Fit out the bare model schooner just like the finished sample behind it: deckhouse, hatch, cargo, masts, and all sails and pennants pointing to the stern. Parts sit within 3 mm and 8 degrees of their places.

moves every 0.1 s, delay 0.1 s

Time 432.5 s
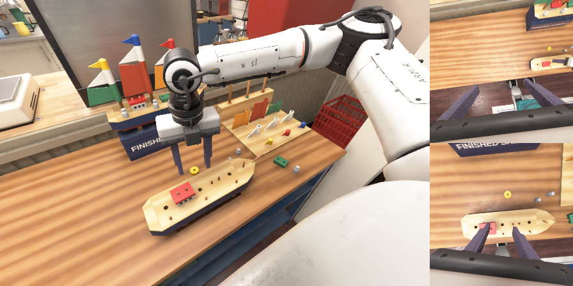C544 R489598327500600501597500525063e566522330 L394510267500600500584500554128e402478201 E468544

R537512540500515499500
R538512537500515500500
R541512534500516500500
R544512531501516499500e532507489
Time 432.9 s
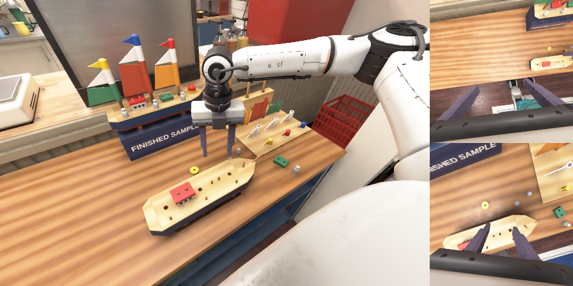C544 R506603344500600500600500502063e580527326 L394510267500600500584500554128e402478201 E468544

R547512527501516499500e531504487
R549512522500515500500
R551511518500515500500
R552511514500515499500
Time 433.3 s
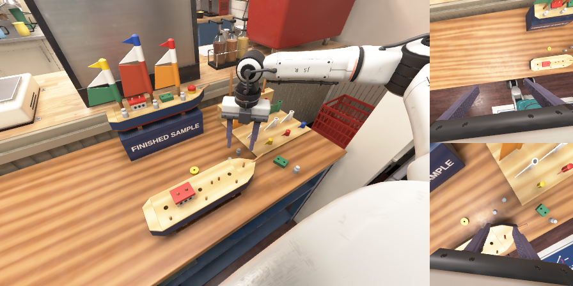C544 R524607354500600500598500481063e591529322 L394510267500600500584500554128e402478201 E468544

R552511510500515499500
R553512508500515499500
R552515507500516500500
R549520506500517500500
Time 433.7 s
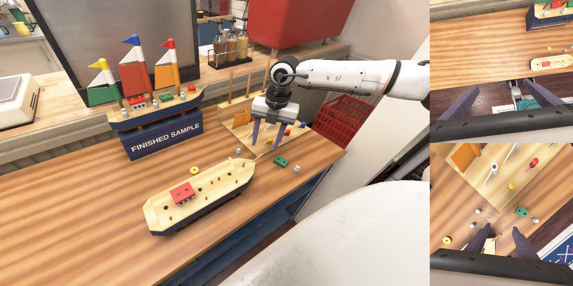C544 R547612359500600500591500459063e605534313 L394510267500600500584500554128e402478201 E468544

R540527505500517499500
R527533504500515499500
R516531503501511500500
R507523501501507500500
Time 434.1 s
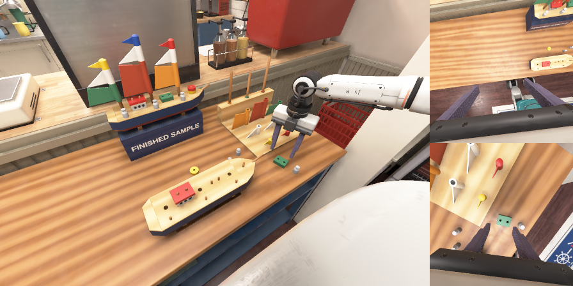C544 R564624361500600499578499438063e611537307 L394510267500600500584500554128e402478201 E468544

R502513500500504499500
hold
hold
R500500500
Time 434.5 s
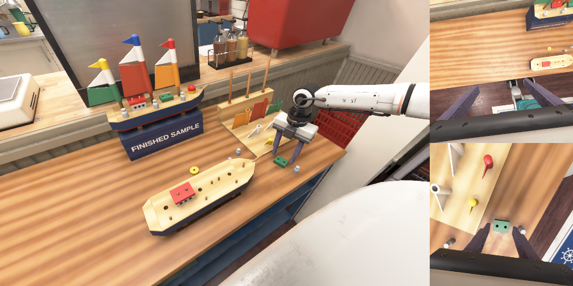C544 R566631362501600499574499432063e610538307 L394510267500600500584500554128e402478201 E468544

R500500500
R500502500
R500505500
R500509500500500501500
R500514500
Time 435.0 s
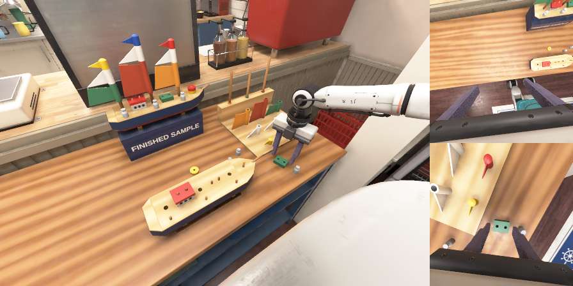C544 R566632362501600500574499433063e610538307 L394510267500600500584500554128e402478201 E468544

R500515500
R500511500
R500506500
hold
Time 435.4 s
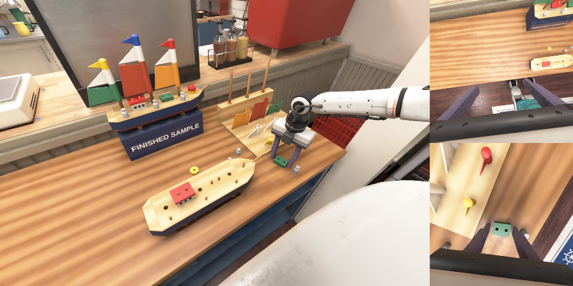C544 R566637362500600499574500433063e609539308 L394510267500600500584500554128e402478201 E468544

R500501500
R500500500501500500460
R500500500501500500460
R500499500500500500460
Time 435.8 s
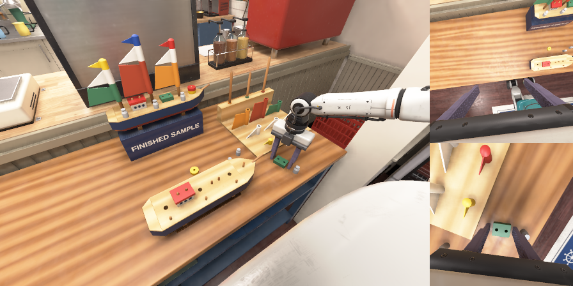C544 R566638362500600500574500433063e609539308 L394510267500600500584500554128e402478201 E468544

R500500500500500500460
R500500501500500500490e499496503
R500500500500500500490
R500499500500500500490
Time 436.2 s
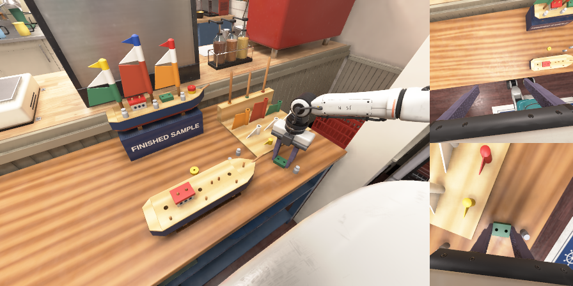C544 R566638362500600500574500433047e609539309 L394510267500600500584500554128e402478201 E468544

R500495499
R500488500500499500500
R499477499500494500500
R498468496500489500500
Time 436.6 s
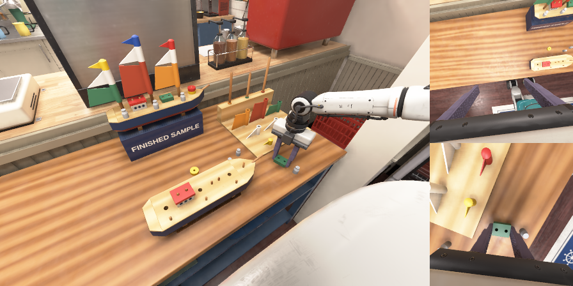C544 R566634362500600500575500434047e610538307 L394510267500600500584500554128e402478201 E468544

R494464491500485500500
R490466485499483500500
R485472477499483499500
R480478471499483499500
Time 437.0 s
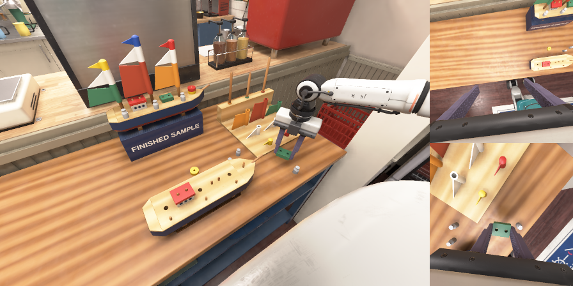C544 R563619357500600501588501453047e614537303 L394510267500600500584500554128e402478201 E468544

R476485465499483500500
R472490461499483500500
R470492461499483500500
R467492465499482501500
